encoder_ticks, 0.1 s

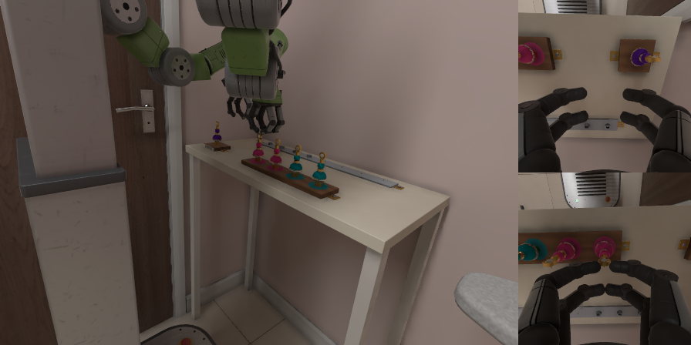R joints -42 -1 43 70 121 146 73, 404 91 101, 0 0 -100, 1 100 0, 10, tips 18 -12 131, 18 14 131, -18 8 130, -18 -7 131. L joints 10 -19 58 76 114 155 13, 447 262 123, 0 0 -100, 1 100 0, 45, tips 18 30 131, 18 -31 131, -18 -31 131, -18 31 131. Torso joints 836. Base. Camera -159 -523 257, 63 70 -32, 76 -65 7
1574,2036,2534,2849,3427,3713,2882,10,18,-12,131,18,14,131,-18,8,130,-18,-7,131,2161,1832,2712,2916,3340,3816,2197,45,18,30,131,18,-31,131,-18,-31,131,-18,31,131,836,0,0,2048

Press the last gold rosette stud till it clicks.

1573,2036,2543,2844,3419,3723,2874,2,18,-8,131,18,9,131,-18,4,131,-18,-5,131,2161,1832,2711,2916,3341,3816,2197,46,18,30,131,18,-31,131,-18,-31,131,-18,30,131,836,0,0,2048
